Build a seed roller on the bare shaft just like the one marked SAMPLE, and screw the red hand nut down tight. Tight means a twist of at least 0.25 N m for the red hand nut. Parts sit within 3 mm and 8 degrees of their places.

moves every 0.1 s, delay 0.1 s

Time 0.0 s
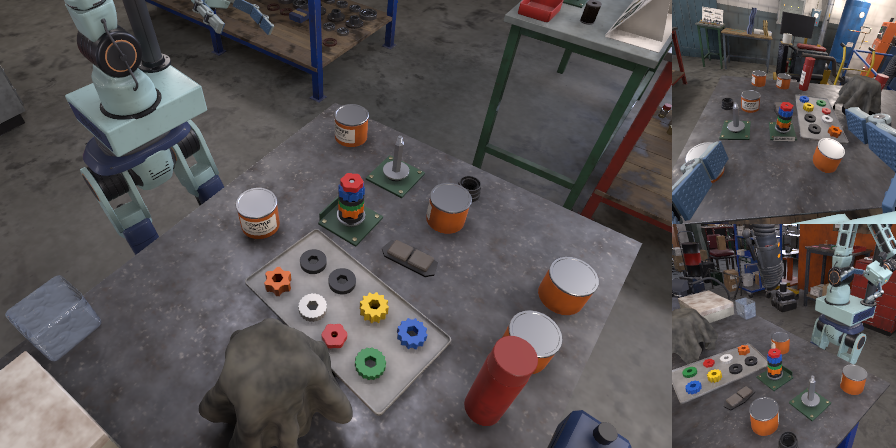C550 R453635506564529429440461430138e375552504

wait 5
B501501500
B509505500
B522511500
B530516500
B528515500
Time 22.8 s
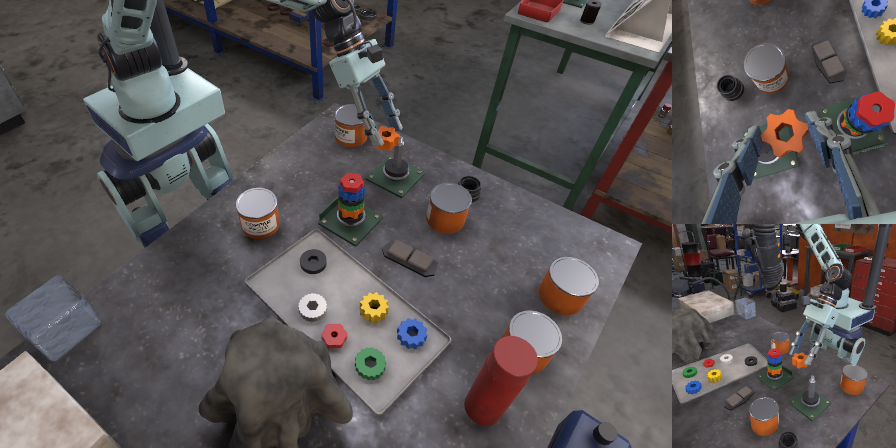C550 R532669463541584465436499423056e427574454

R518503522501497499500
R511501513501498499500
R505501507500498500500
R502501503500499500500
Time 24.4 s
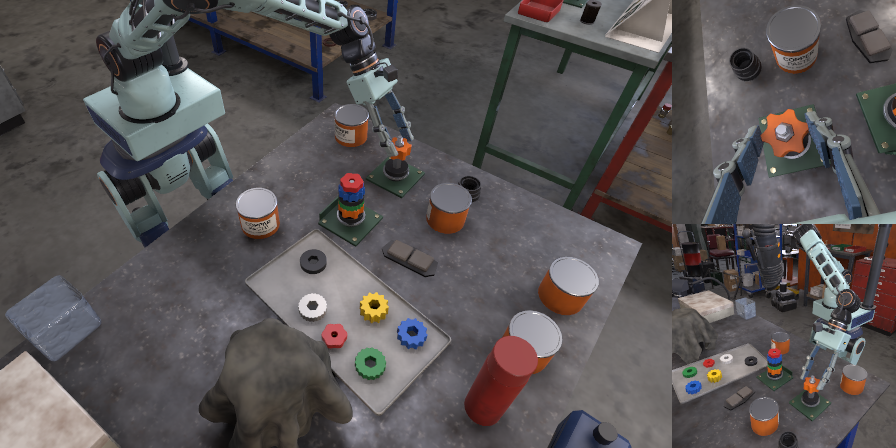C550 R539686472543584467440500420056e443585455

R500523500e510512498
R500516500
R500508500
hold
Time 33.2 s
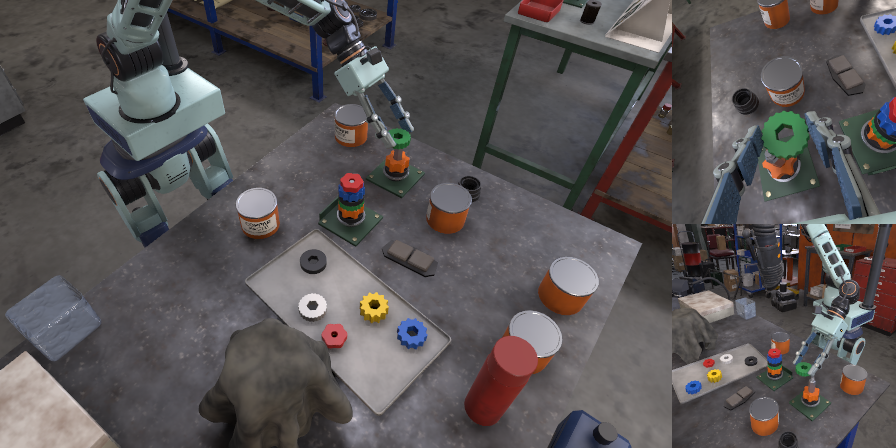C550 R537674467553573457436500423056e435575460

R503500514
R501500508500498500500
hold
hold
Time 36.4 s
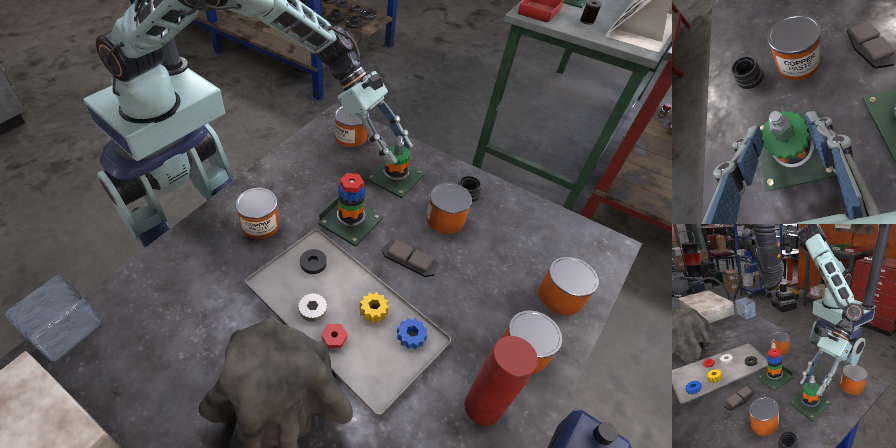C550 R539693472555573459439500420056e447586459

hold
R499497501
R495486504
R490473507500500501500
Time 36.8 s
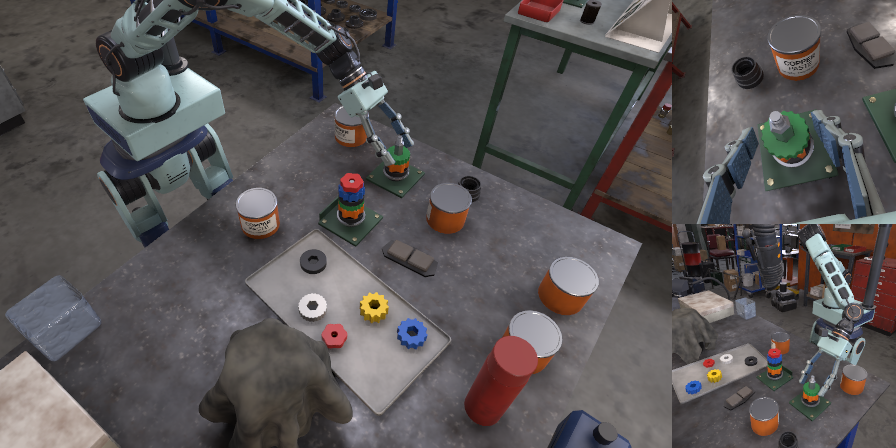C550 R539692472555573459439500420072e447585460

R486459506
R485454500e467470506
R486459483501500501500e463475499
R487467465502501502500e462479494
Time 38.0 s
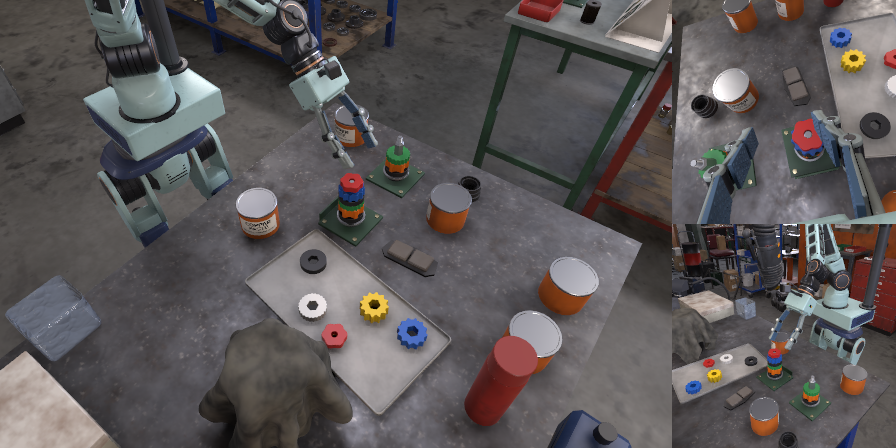C550 R514666440550578462439500421072e405561460

R466508458501501503500
R468514460502501503496
R470524462502501503500
R474532468502501502500
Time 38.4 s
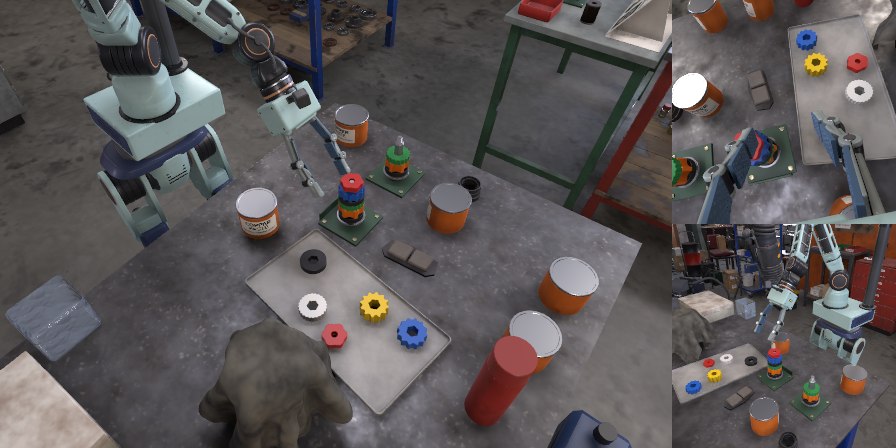C550 R497669420546581464438500421072e394562457

R479541473501501502500e501516473
R484544480501500502500e505520470
R489539487501500502500e506519473
R493530493501501502500e505516478
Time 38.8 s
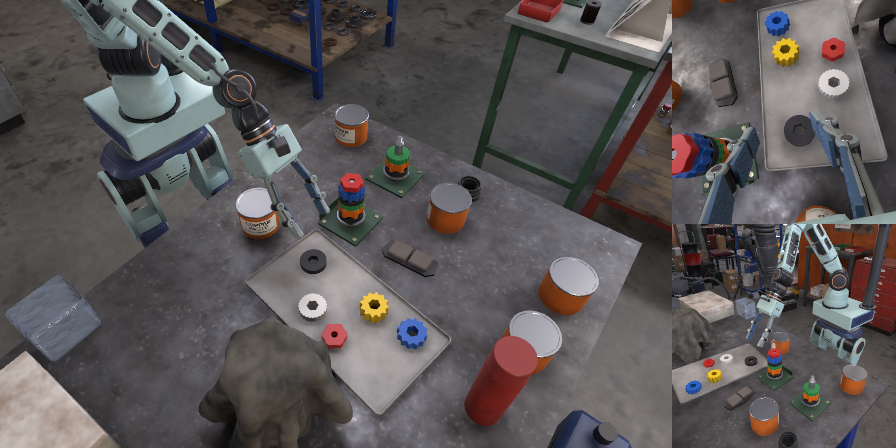C550 R488685408544583466438500422068e393568445

R496516497e503510488
hold
hold
hold
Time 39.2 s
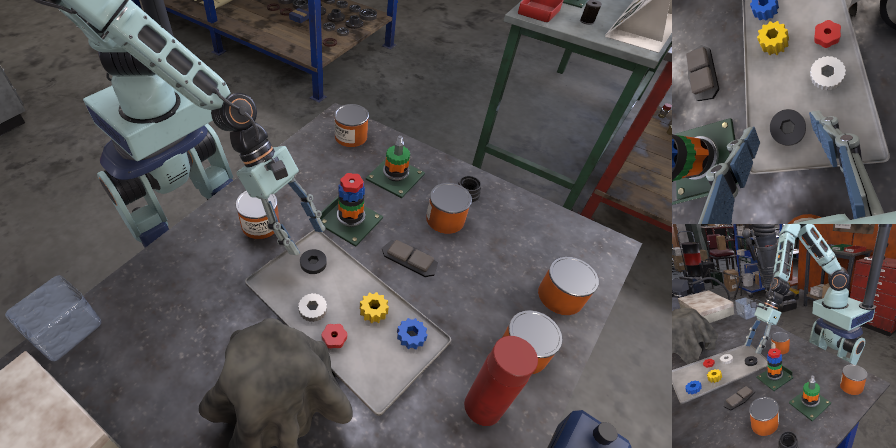C550 R487694406542584466437500422068e395573440

R506510495
R511520491500499500500
R509524492
R505522496
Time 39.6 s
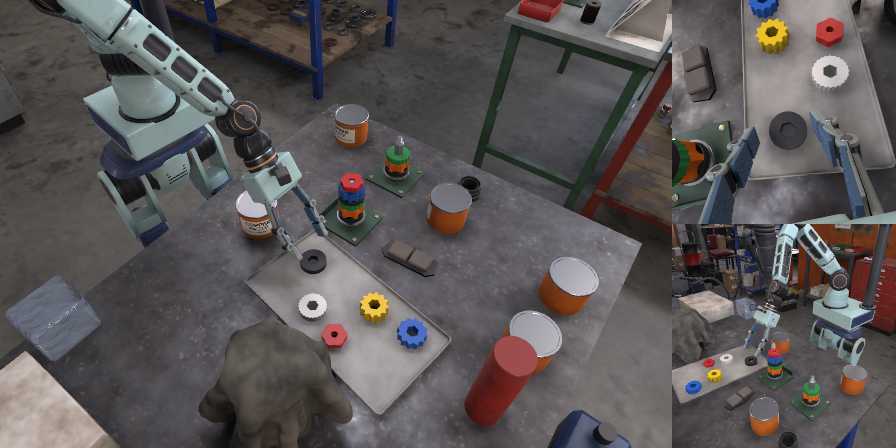C550 R489698404542584466438500422068e397577435

R501519499
R500518500
R500511500
R500504500
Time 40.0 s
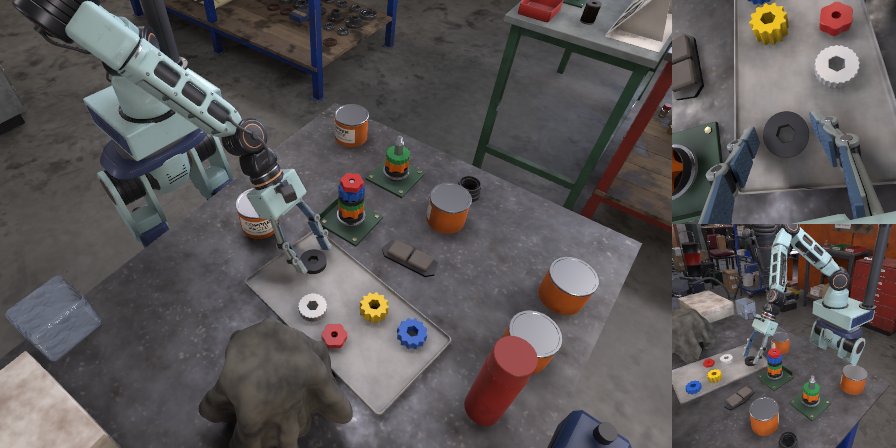C550 R490707403543584467438500421068e399584429

hold
R500500500500500500479
R500500500
hold
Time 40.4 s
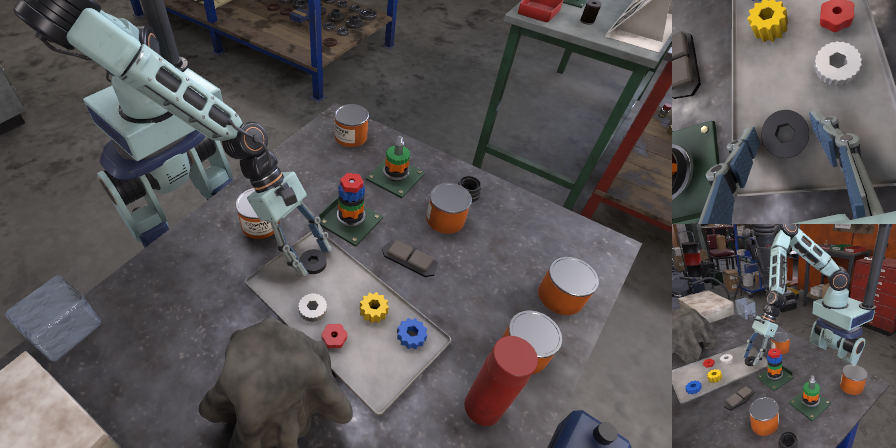C550 R490708403543584467438500421068e399585428

hold
hold
hold
hold
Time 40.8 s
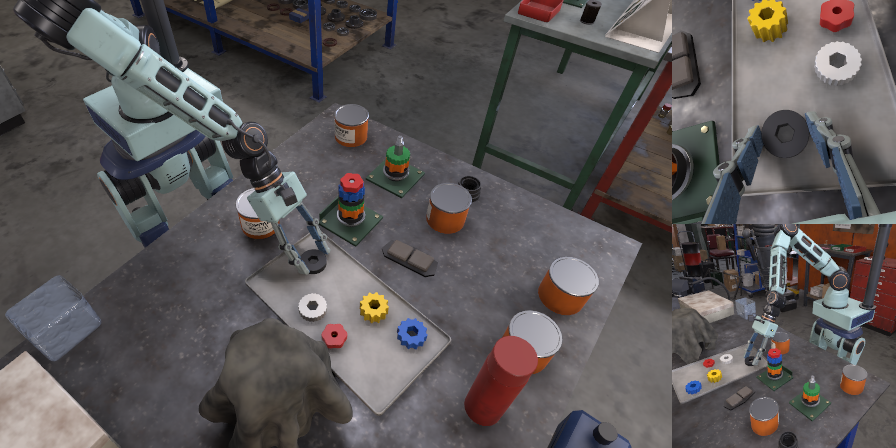C550 R490708403543584467438500421057e399585428

hold
R500484500e497487510
R501466501e496473524
R502453504500499500500e497463536
R505449508500498500500e494465538
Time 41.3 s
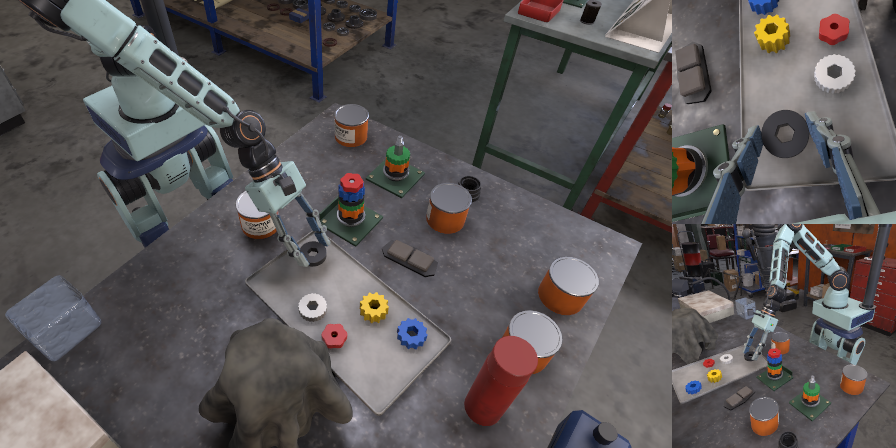C550 R490698404543584467438500421057e398580432

R511449515500495500500e490474531
R517452523500493500500e487484520
R522457529500491500500
R525465532500490500500
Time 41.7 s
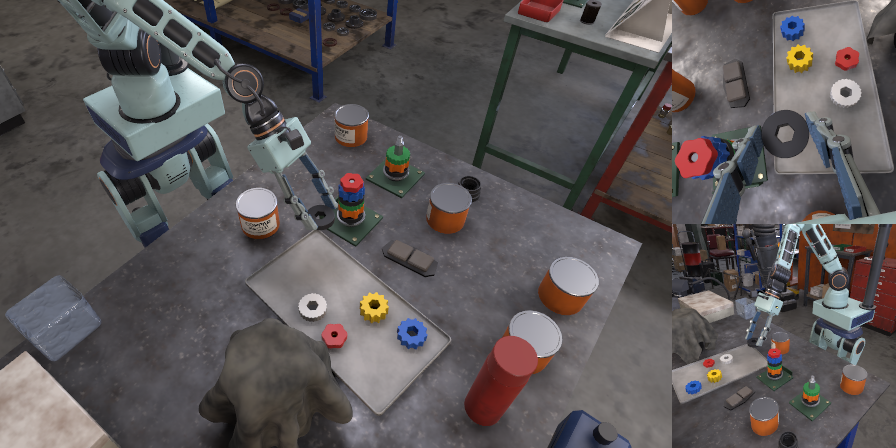C550 R495677411545584469444500417057e394568446

R529473537500489500500
R531482542500489500500
R533492545500490500500
R533500545501490500500
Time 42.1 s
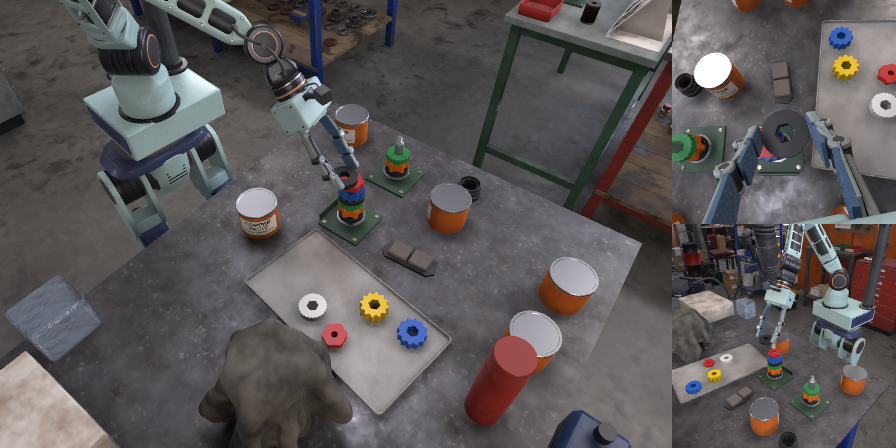C550 R506667426549584476457499410057e394567448

R534505545501490499500
R533507544500491499500
R533508545500491500500e532511497
R533508544500490500500e533514496
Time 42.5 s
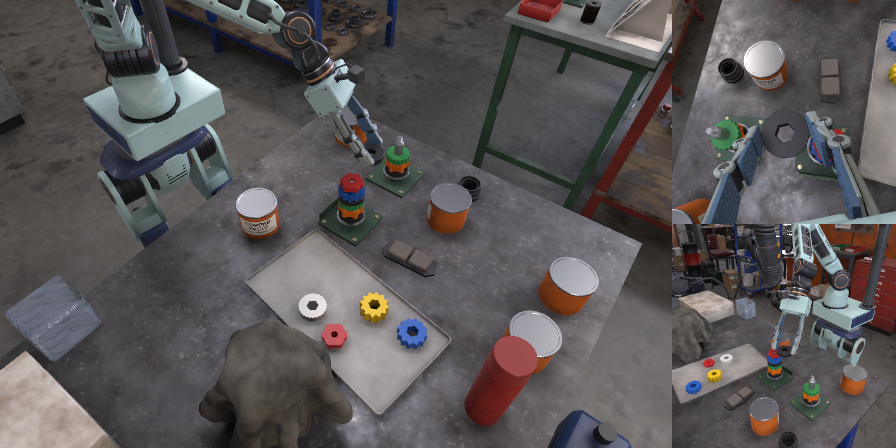C550 R522669448552584484471500404057e407569447

R531509542501491499500e532513498
R529508540500492499500e530513501
R523505531500493499500e524511502
R516504522500495500500
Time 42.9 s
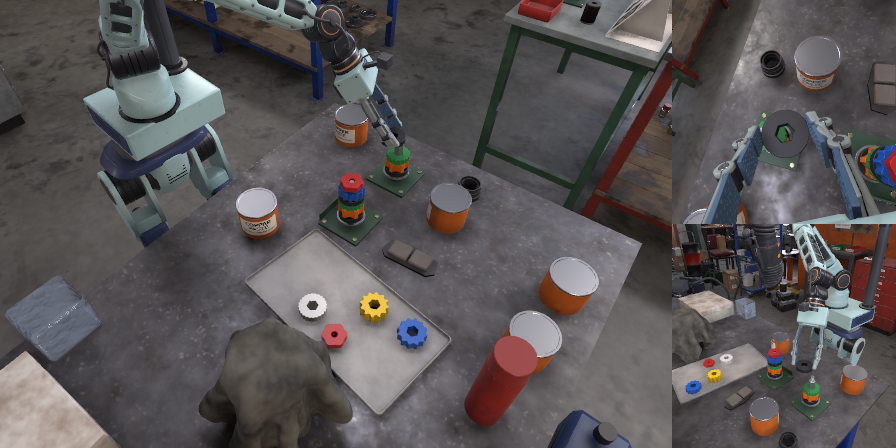C550 R535673466553584491484500401057e421575447

R508502512500497500500
R505501507
hold
hold
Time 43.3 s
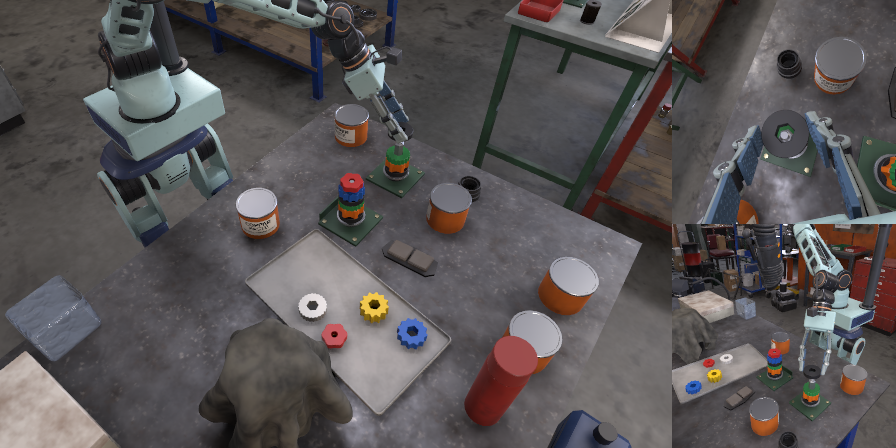C550 R539673471554584493488499401057e426577448

hold
R500503501
R501508503501499500500
R501513502
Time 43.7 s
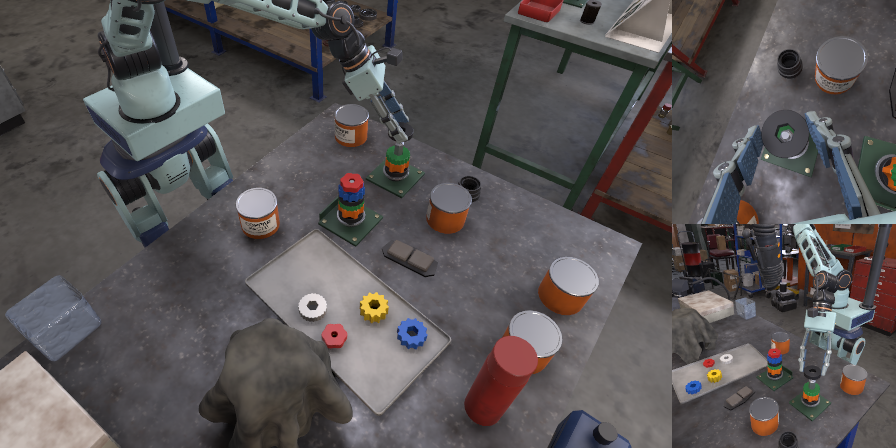C550 R539674471554584493488500401057e427578448

R500515500500500500500
R500514500
R500514500
R500515500
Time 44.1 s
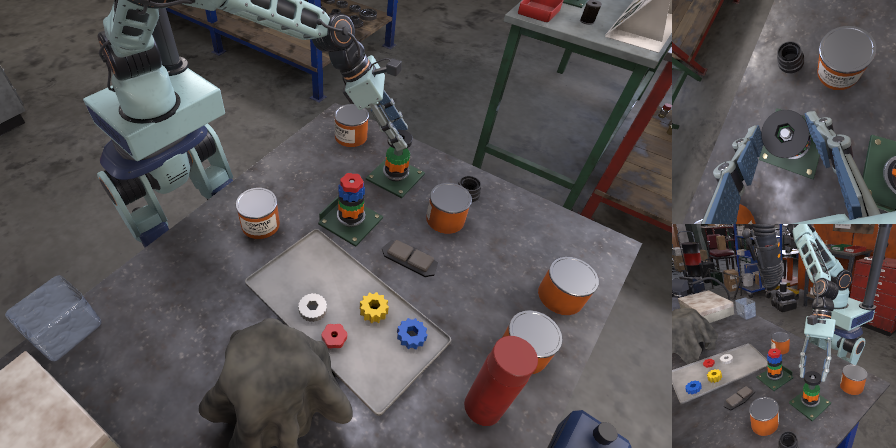C550 R539681471554584494489500401057e429579448

R500516500
R500515500
R500513500
R500509500
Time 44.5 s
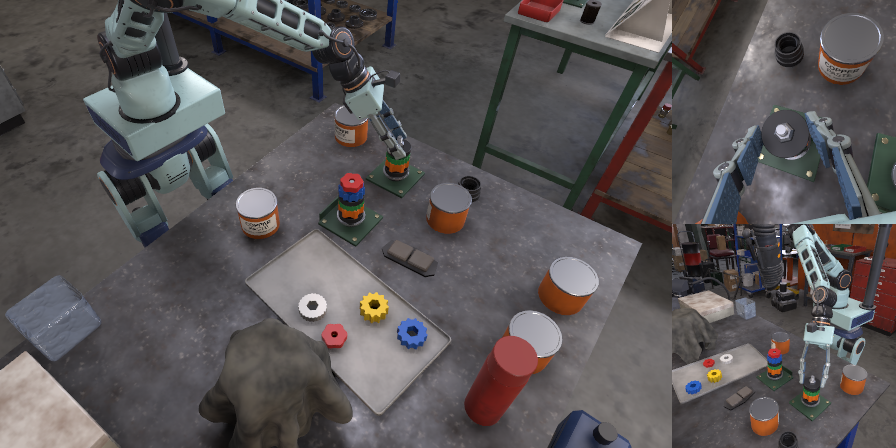C550 R539687471554584494488500401057e432581448

hold
hold
R500501500500500500519
hold
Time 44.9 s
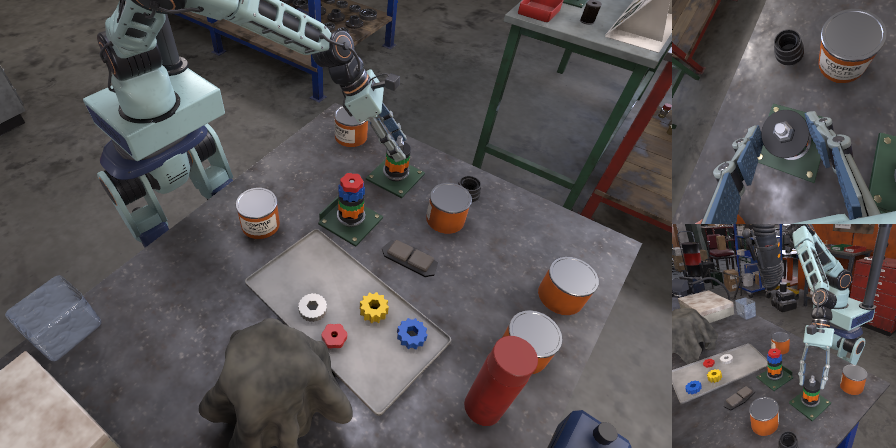C550 R539688471554584494488500401057e433582448

hold
R500500500
hold
hold
R498498500
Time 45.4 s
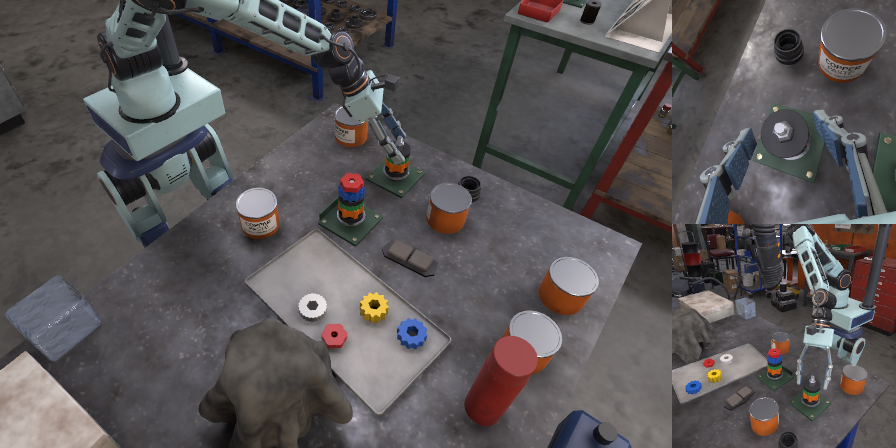C550 R539689471554584494488500401076e433582448

R487490502e488491500
R477481501
R474476487500503500500
R480477471500506499500
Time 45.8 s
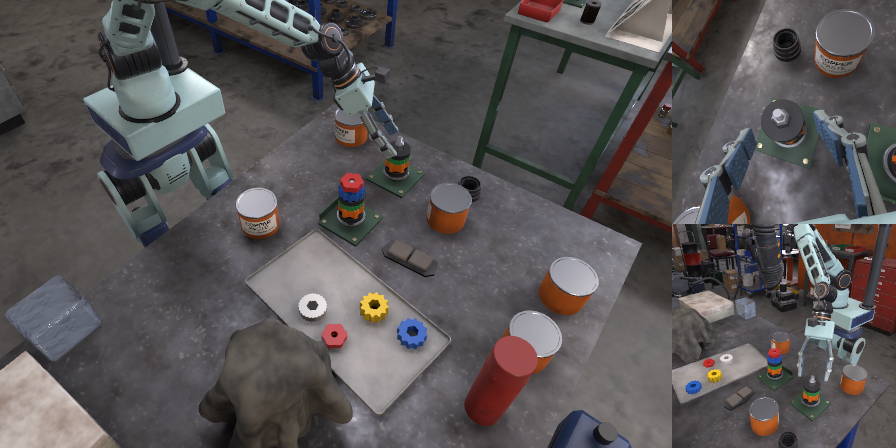C550 R533683471554584493488500401076e428577448

R493484456499508499500
R505491448499510499500
R511495445500510499500e498511485
R511495443499511499500e499512484
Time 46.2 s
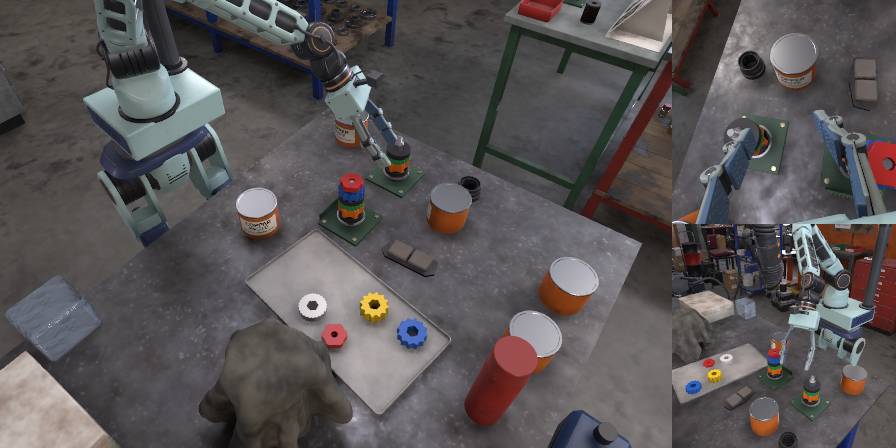C550 R531677452554583486475499403076e419574447

R508496444499511499500
R508497446499510498500
R508499444499511498500
R506502445499511498500
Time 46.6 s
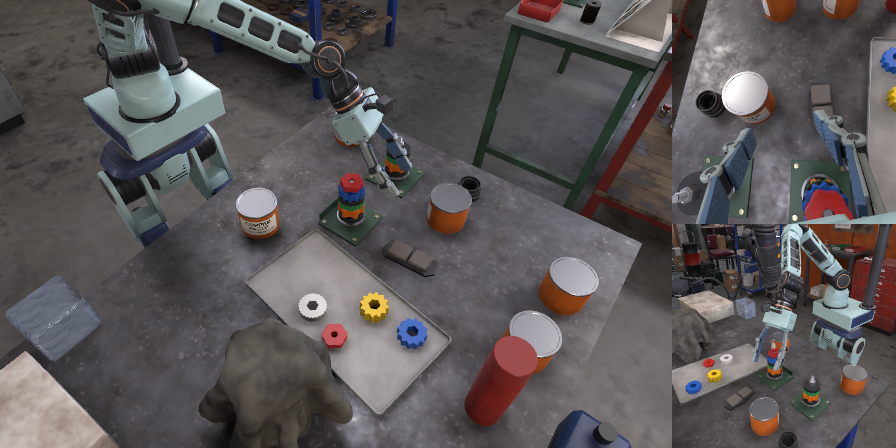C550 R535675428553582477461500408076e419579441

R505506446498510498500
R503509445498510498500
R501513445499511498500e507519487
R499515446499511499500e507521486
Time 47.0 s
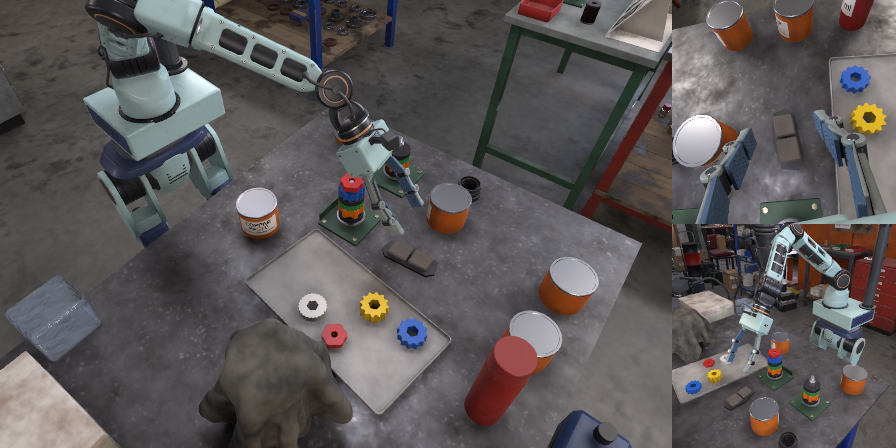C550 R537678404550580468447500415076e422586436

R498517447499511499500e508522487
R498517447498510498500
R498518447498510498500
R499518449498510498500
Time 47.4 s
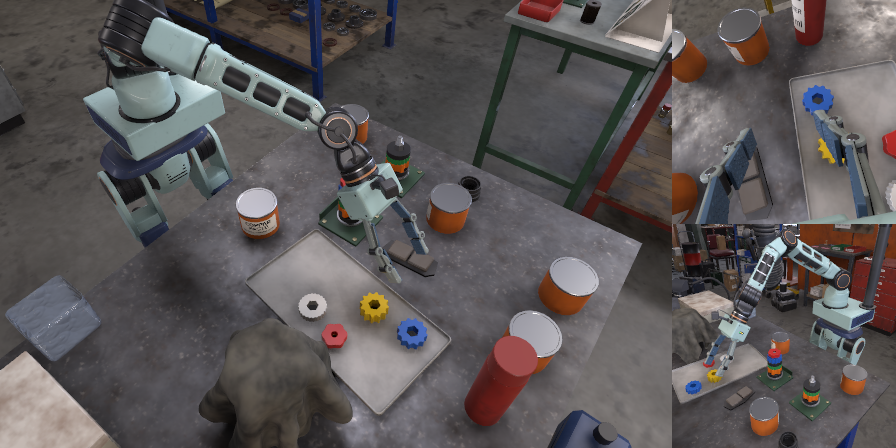C550 R536686381546579460434500425076e425596429

R499515458499509498500
R499511468499507498500
R499505483
hold
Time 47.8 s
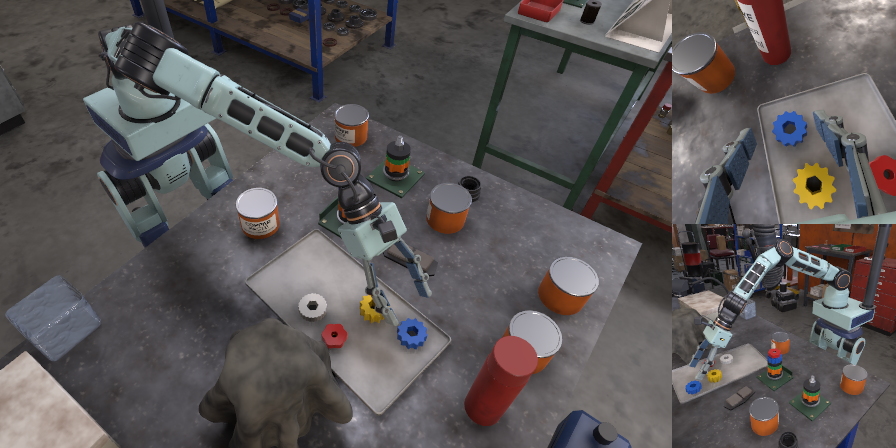C550 R536692364542578454426501433076e429606426

R501499500499500500500
hold
R501501499
R505509495
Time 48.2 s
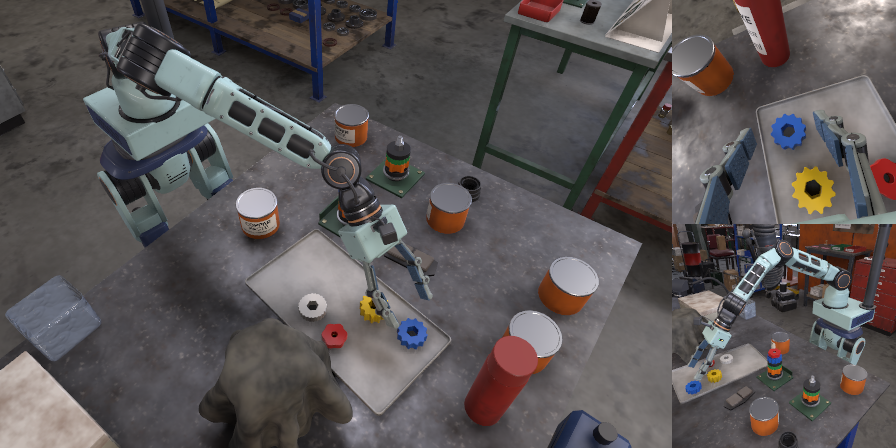C550 R536692364542578453426500433076e430606426

R510517491
R510523492
R505523495
R501521498
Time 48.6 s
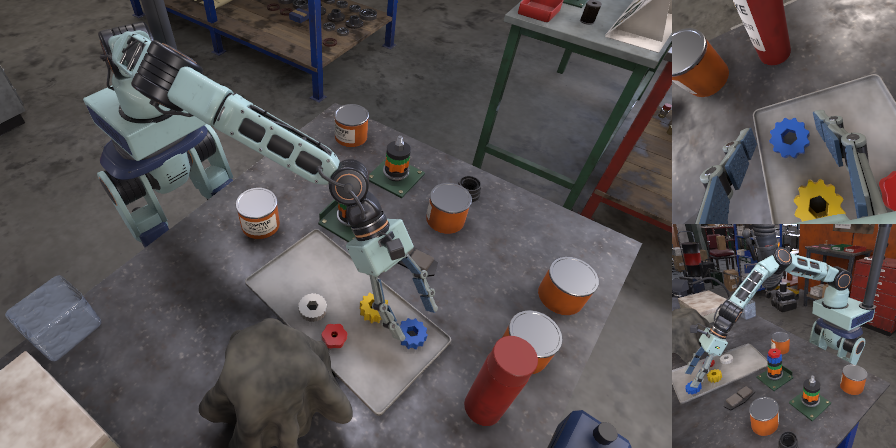C550 R540699361542578454426500433076e433613425

R500518499e501510498
R500511500e500507498
R500503500
hold
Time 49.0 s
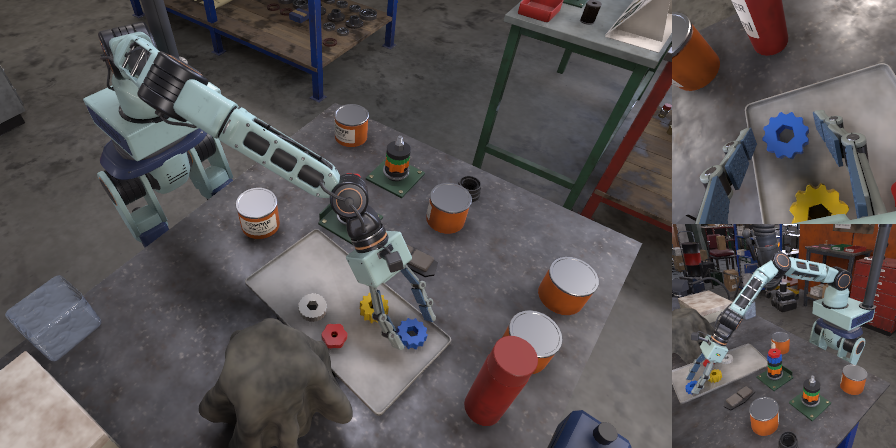C550 R540706360542578453426500433076e435618424

R500500501500500500471
hold
hold
hold
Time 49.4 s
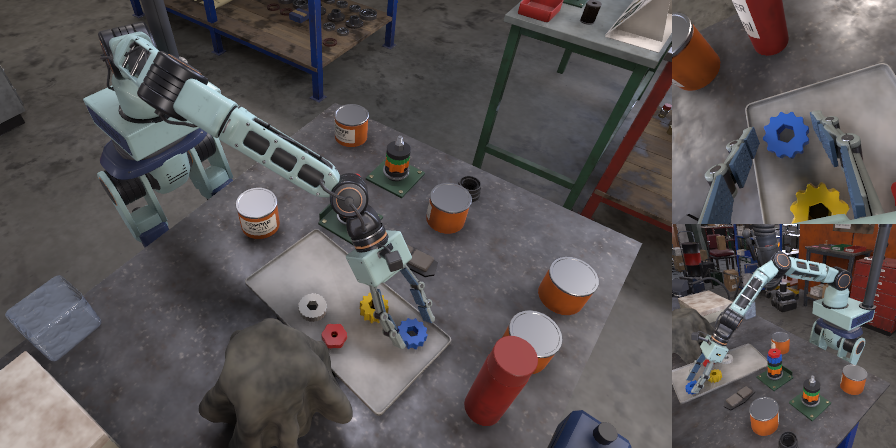C550 R540706361542578453426500433063e435617424

hold
hold
hold
hold
R500485500
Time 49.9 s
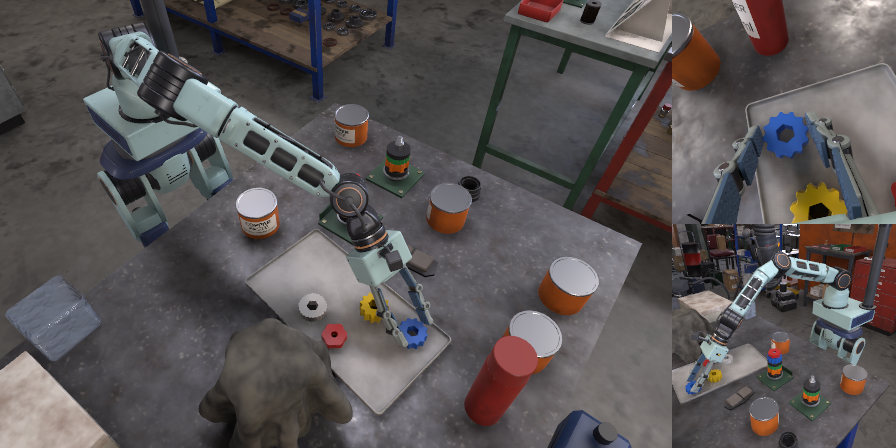C550 R540706361542578453426500433056e435617424

R500471503
R500464516500499500500
R500467530
R500475541500498501500e493468512
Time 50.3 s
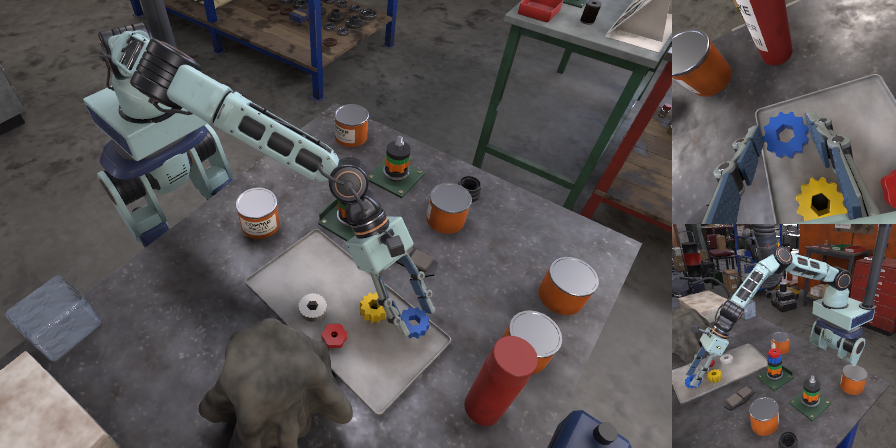C550 R540696364543577453426500432056e433610426

R500481548500497501500
R500485550
R500486551501498500500
R500487551501497501500
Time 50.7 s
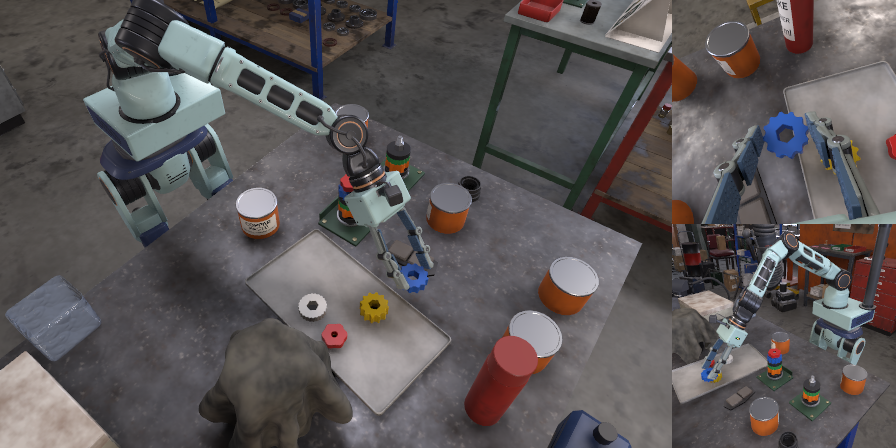C550 R539686383544577454428500430056e430596433

R500486550501497501500
R501486550501497501500e498480517
R501486552500497500500e498481517
R500486552500498500500
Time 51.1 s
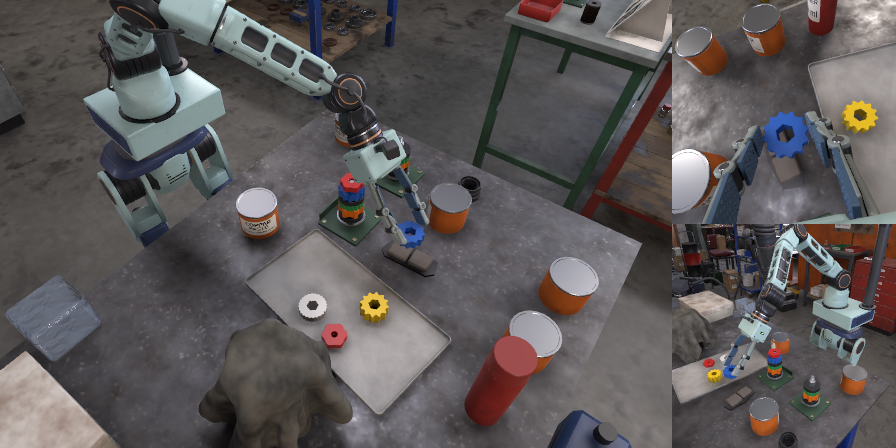C550 R539680404546578456431500427056e429585441

R500486550501498501500
R500486551501497501500
R500488550500497500500
R500490551500498500500
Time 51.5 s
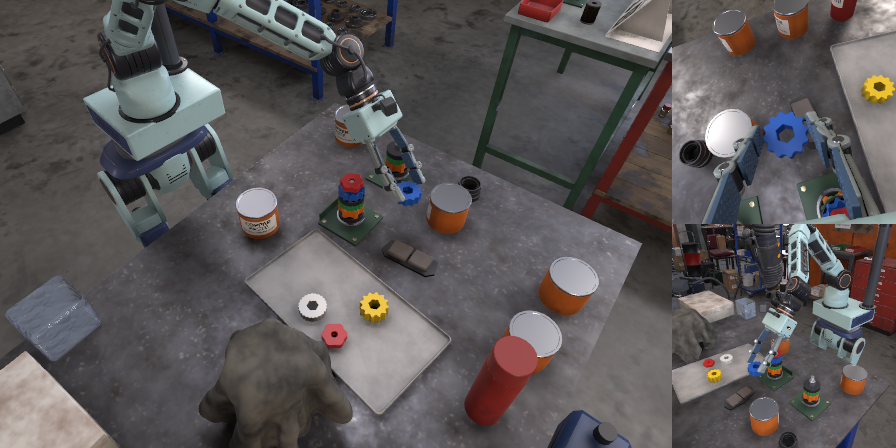C550 R539674424547578458434500425056e429577450

R500492552501498500500e503492517
R500495551500497501500e505494515
R500498552500497501500e507495516
R501500551500497500500
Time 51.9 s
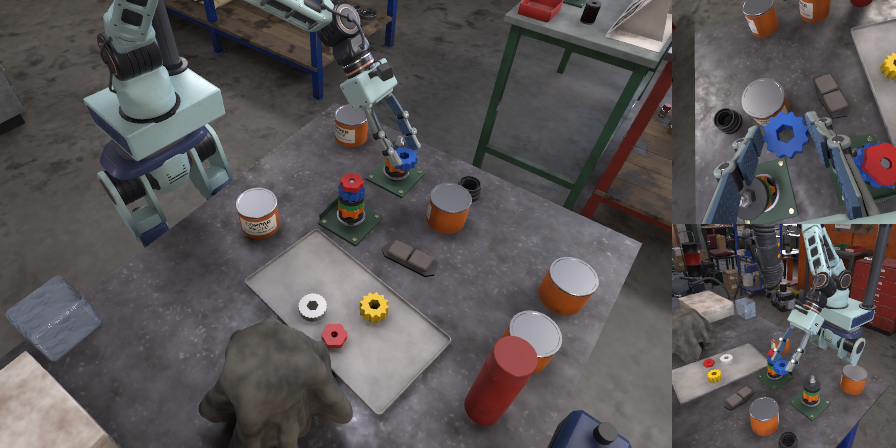C550 R538670449549577460437500422056e430573458

R500502548
R500503537501498500500
R500503525
R500502514
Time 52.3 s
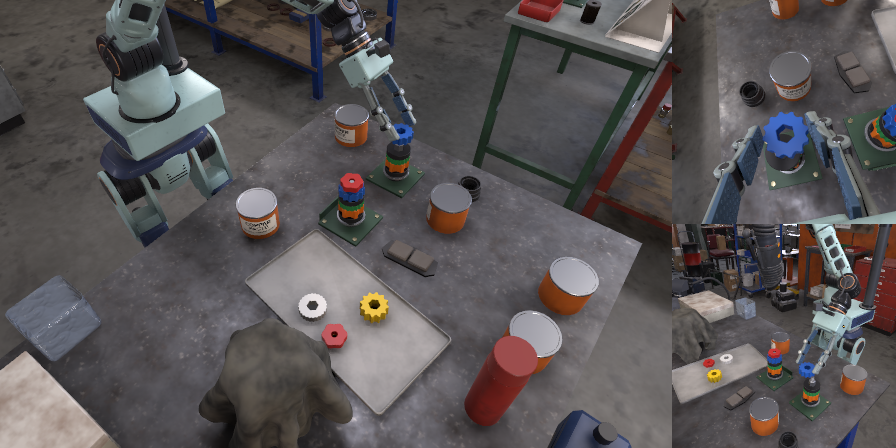C550 R538671467550577461439499421056e434571465

R500501508
R500500504
R500500501
hold
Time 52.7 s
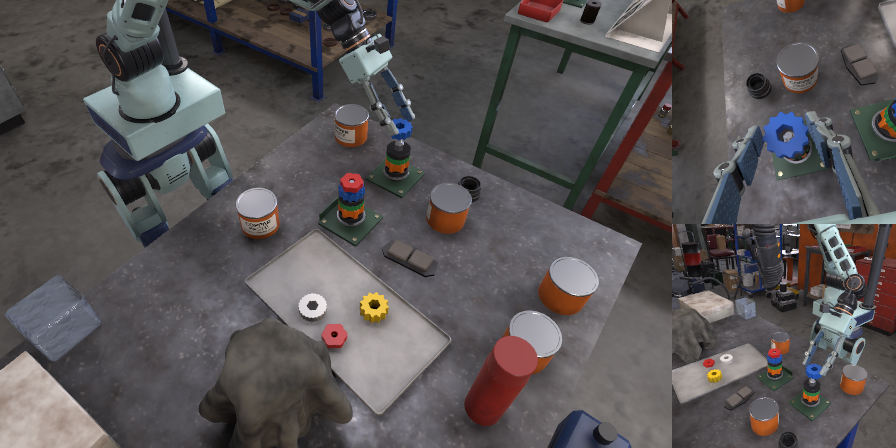C550 R538671473550578462440500420056e435572466

hold
R502504498
R503509497
R502513497
R501514499
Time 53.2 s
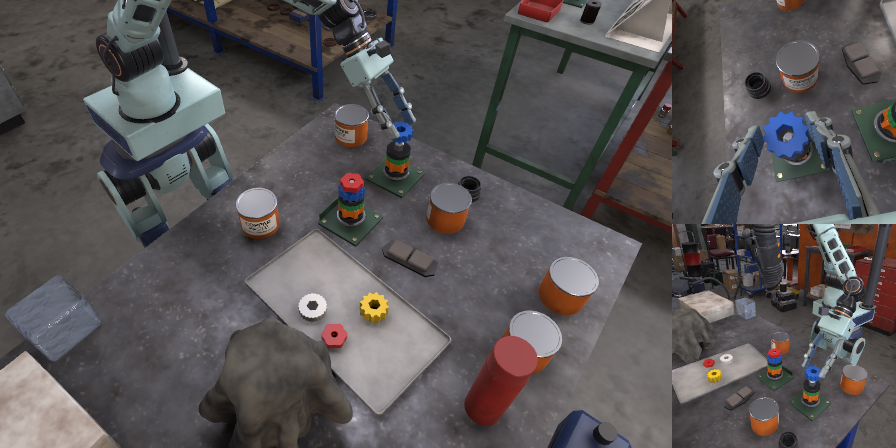C550 R539674472550578462440500420056e436573466

R500515500
R500514500
R500514500e507508496
R500514500
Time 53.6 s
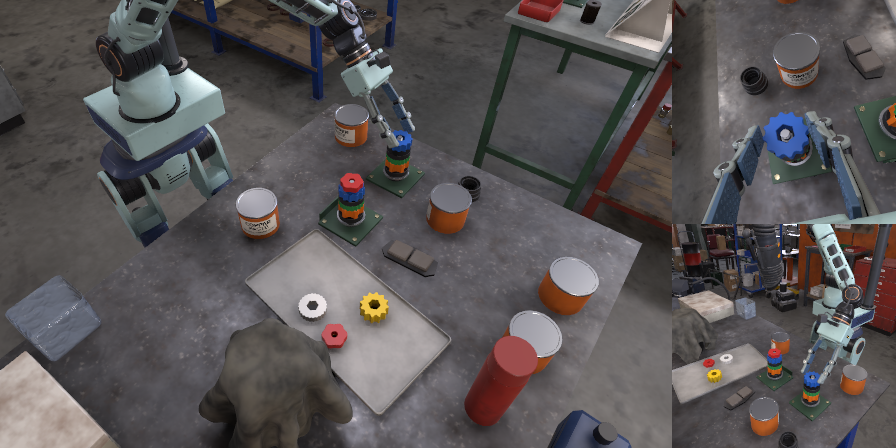C550 R539680472550578462440500420056e439575466

R500509500
R500503500
hold
hold
R501500500500500500500
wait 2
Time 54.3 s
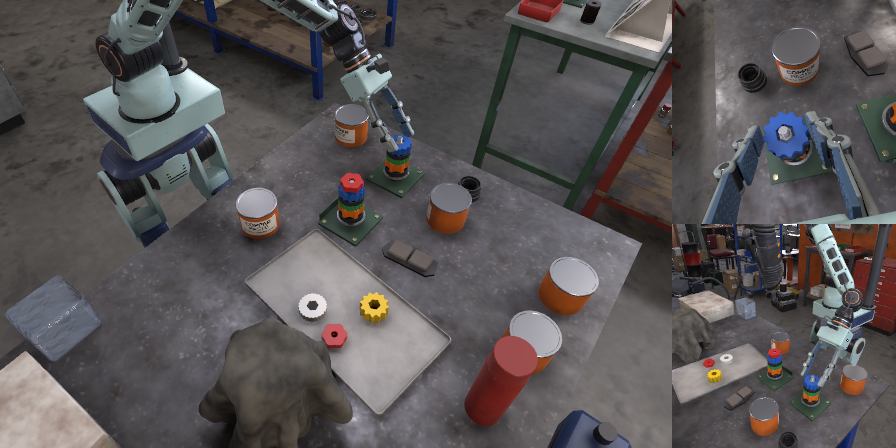C550 R539682472550577462440500420056e441577465

hold
R500500500
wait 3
R500500500500500500516
hold
hold
